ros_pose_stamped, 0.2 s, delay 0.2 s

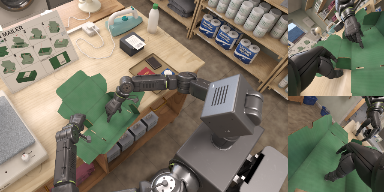R 519 10 873, 1 0 -100, 2 100 0, 48, tips 13 -2 104, 13 81 105, 5 36 62, -8 34 56, -18 33 50. L 567 166 935, 14 -18 -97, -59 77 -23, 17, tips 13 -19 105, 12 -61 106, 5 -37 62, -8 -34 56, -18 -33 50. Base. Camera 80 405 1945, 32 -46 -83, -74 -66 9
right_pose: {position: {x: 0.5195, y: 0.0101, z: 0.8734}, orientation: {x: 0.008, y: 1.000, z: 0.000, w: 0.003}}
right_gripper: {position: 0.0485}
right_thumb: {thumb_x: 0.0132, thumb_y: -0.0023, thumb_z: 0.1043}
right_index: {index_x: 0.0126, index_y: 0.0811, index_z: 0.1048}
right_middle: {middle_x: 0.0052, middle_y: 0.0365, middle_z: 0.0620}
right_ring: {ring_x: -0.0085, ring_y: 0.0338, ring_z: 0.0557}
right_little: {little_x: -0.0179, little_y: 0.0329, little_z: 0.0503}
left_pose: {position: {x: 0.5673, y: 0.1658, z: 0.9353}, orientation: {x: -0.318, y: 0.941, z: -0.107, w: 0.038}}
left_gripper: {position: 0.0171}
left_thumb: {thumb_x: 0.0130, thumb_y: -0.0192, thumb_z: 0.1049}
left_index: {index_x: 0.0124, index_y: -0.0614, index_z: 0.1058}
left_middle: {middle_x: 0.0053, middle_y: -0.0366, middle_z: 0.0624}
left_ring: {ring_x: -0.0084, ring_y: -0.0335, ring_z: 0.0557}
left_little: {little_x: -0.0180, little_y: -0.0329, little_z: 0.0502}
base: {forward: 0.0000, left: 0.0000, turn_left: 0.000}

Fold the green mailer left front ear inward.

right_pose: {position: {x: 0.5192, y: 0.0092, z: 0.8640}, orientation: {x: 0.011, y: 1.000, z: 0.000, w: 0.001}}
right_gripper: {position: 0.0331}
right_thumb: {thumb_x: 0.0162, thumb_y: 0.0058, thumb_z: 0.1063}
right_index: {index_x: 0.0117, index_y: 0.0810, index_z: 0.1048}
right_middle: {middle_x: 0.0050, middle_y: 0.0359, middle_z: 0.0617}
right_ring: {ring_x: -0.0085, ring_y: 0.0339, ring_z: 0.0558}
right_little: {little_x: -0.0172, little_y: 0.0323, little_z: 0.0499}
left_pose: {position: {x: 0.4708, y: 0.1917, z: 0.9563}, orientation: {x: -0.260, y: 0.963, z: -0.071, w: 0.019}}
left_gripper: {position: 0.0163}
left_thumb: {thumb_x: 0.0131, thumb_y: -0.0193, thumb_z: 0.1049}
left_index: {index_x: 0.0124, index_y: -0.0592, index_z: 0.1052}
left_middle: {middle_x: 0.0044, middle_y: -0.0366, middle_z: 0.0626}
left_ring: {ring_x: -0.0085, ring_y: -0.0343, ring_z: 0.0551}
left_little: {little_x: -0.0181, little_y: -0.0330, little_z: 0.0494}
base: {forward: 0.0000, left: -0.0002, turn_left: 0.000}
